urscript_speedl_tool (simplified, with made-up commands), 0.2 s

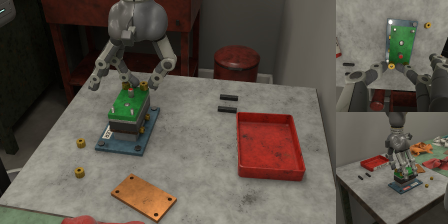R -64 404 652, 0 100 0, -98 0 18, 18, tips 0 -23 176, 30 99 175, 0 18 177, -30 98 175. Base. Camera 512, -2 60 80, 100 3 0

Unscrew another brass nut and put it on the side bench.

speedl(in_tool([-0.002, -0.001, 0.004, 0.00, 0.00, 1.54]), a=5)
rq_move(220)
set_thumb([0.000, 0.000, 0.000])
set_index([0.000, 0.000, 0.000])
set_middle([0.000, 0.000, 0.000])
set_ring([0.000, 0.000, 0.000])
set_base([0.000, 0.000, 0.00])
